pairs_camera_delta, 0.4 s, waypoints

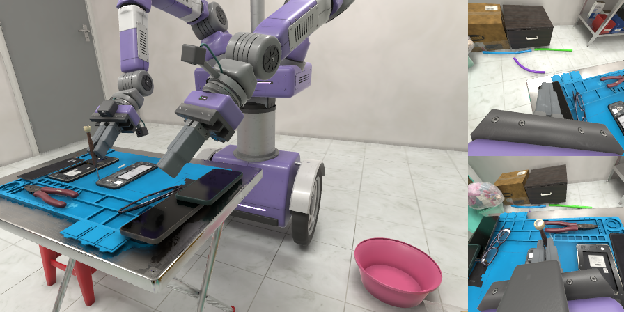R -304 -12 617, -18 80 -57, -97 -5 24, 7. L -93 14 403, -56 80 -23, -65 -24 72, 0. Camera 272, -4 -94 -35

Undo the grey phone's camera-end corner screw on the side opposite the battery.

R: position x=-1 y=-3 z=-1 rotation rx=-0.1 ry=-1.9 rz=-0.7 grip=-7 | L: grip=+1
